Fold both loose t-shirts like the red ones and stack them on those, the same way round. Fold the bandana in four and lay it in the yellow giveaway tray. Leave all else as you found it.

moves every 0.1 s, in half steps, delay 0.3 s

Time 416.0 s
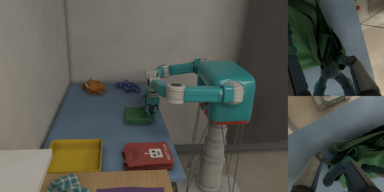C522 R521683649500600500411500455002t500498620i483500579m500513625r402500606e546641715 L524682614500600500589500545004t500503620i599500606m500487625r517500579e548619547

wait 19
R496482500 L496482500
R489464498499500503500e492462501 L489464498500500504500
R484450498500500504500e489444500 L483450496500498506500
R480442497500500506500e492450497 L481444495500498506500
R474438495498500507500 L474436493498500507500
R468432495499500509500 L467432493498500507500
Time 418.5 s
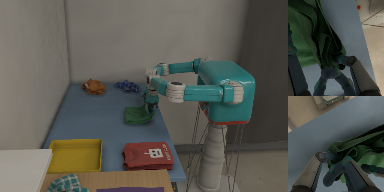C522 R518677649498600500411498455002t500498620i483500579m500513625r402500606e545634715 L522676614498600500589502545004t500503620i599500606m500487625r517500579e548615546

R462430496499500509500 L463432493498500507500
R457430493499500509500 L456430491499500509500
R453432490498500507500 L451430491499500509500
R451432489498500507500 L451432489499500509500
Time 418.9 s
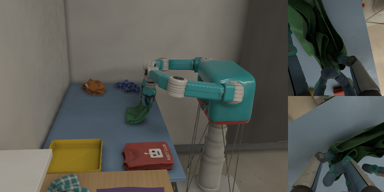C522 R512665648493600499411494455002t500498620i483500579m500513625r402500606e544628714 L515664612493600499589506545004t500503620i599500606m500487625r517500579e549610547

R453434488501500508500 L453434488498500507500
R456436487501500508500 L456436487498500507500
R461440489 L461440489
R468448489500500504500 L468448489500500504500
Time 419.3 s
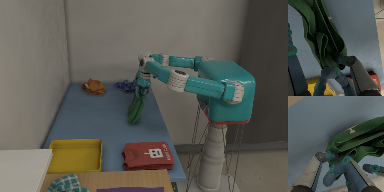C522 R501650646488599498411489456002t500498619i483500579m500513625r402500606e543618708 L505650610487599499588512545004t500503620i599500606m500487625r517500579e549603549

R473454491500500504500 L475456490500500504500
R479462491500498504500 L480462493500500504500
R490476495 L490476495499500503500
hold
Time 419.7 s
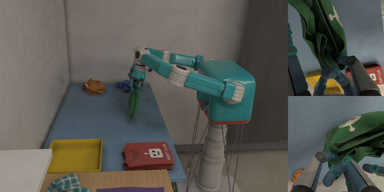C522 R492638643484599499412485455002t500498619i483500579m500513625r402500606e543608697 L496637607484599498588515545004t500503620i599500606m500487625r517500579e550597554

hold
L502498499
hold
hold
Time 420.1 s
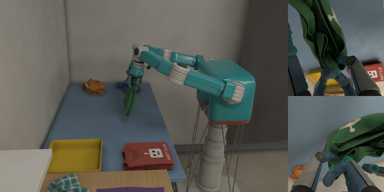C522 R490635642483599498412484455002t500498619i483500579m500513625r402500606e543606695 L494634607483599498588516545003t500503620i599500606m500487625r517500579e551595556

hold
hold
hold
hold
